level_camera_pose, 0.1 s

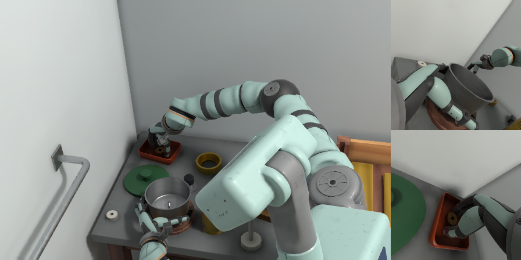R -155 1056 1257, 0 100 0, -67 0 74, 39, tips 13 14 105, 17 67 105, 3 64 105. L -124 1024 999, 57 17 81, 82 0 -57, 81, tips 13 25 95, 18 -103 95, 3 -104 96. Base. Camera 1072, -3 62 79, 100 5 0
R461764564500600500433500574039t500500500i500500500m500500500 L469756500557517581582500443081t500500500i500500500m500500500 B500500500

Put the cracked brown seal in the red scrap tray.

R461761564500600500434500575040t499499500i500499500 Li500499500
